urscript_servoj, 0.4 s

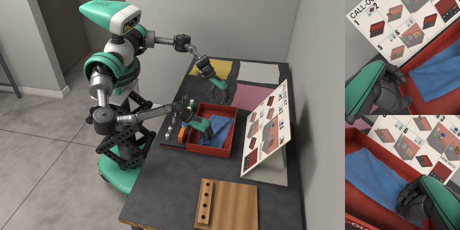R joints 67 67 -70 110 41 -51 57, 571 -257 29, 16 8 -98, 99 -2 16, 5, tips 15 37 124, 21 57 125, 4 57 125, -12 57 122, -27 59 109. L joints 89 15 -79 80 52 -71 58, 607 -62 107, 0 -9 -100, -98 19 -2, 30, tips 15 -24 125, 21 -69 125, 4 -70 125, -12 -70 121, -28 -72 110. Torso joints 233. Base. Camera 722 -1254 975, -23 74 -63, 96 26 -5
servoj([1.1620, 1.1736, -1.2228, 1.9238, 0.7238, -0.8920, 1.0030]) # right
rq_move(243) # right
set_thumb([0.015, 0.037, 0.124]) # right
set_index([0.021, 0.057, 0.125]) # right
set_middle([0.004, 0.057, 0.125]) # right
set_ring([-0.012, 0.057, 0.122]) # right
set_little([-0.027, 0.059, 0.109]) # right
servoj([1.5611, 0.2618, -1.3813, 1.3976, 0.9089, -1.2381, 1.0088]) # left
rq_move(175) # left
set_thumb([0.015, -0.024, 0.125]) # left
set_index([0.021, -0.069, 0.125]) # left
set_middle([0.004, -0.070, 0.125]) # left
set_ring([-0.012, -0.070, 0.121]) # left
set_little([-0.028, -0.072, 0.110]) # left
set_torso([0.233])
set_base([0.000, 0.000, 0.0000])

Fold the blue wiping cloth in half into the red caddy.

servoj([1.1562, 1.1651, -1.2258, 1.9124, 0.7172, -0.8857, 1.0042]) # right
rq_move(238) # right
set_thumb([0.014, 0.035, 0.125]) # right
servoj([1.5613, 0.2591, -1.3814, 1.3923, 0.9098, -1.2369, 1.0064]) # left
rq_move(176) # left
set_thumb([0.015, -0.025, 0.124]) # left
set_middle([0.004, -0.069, 0.126]) # left
set_base([0.000, 0.000, -0.0001])
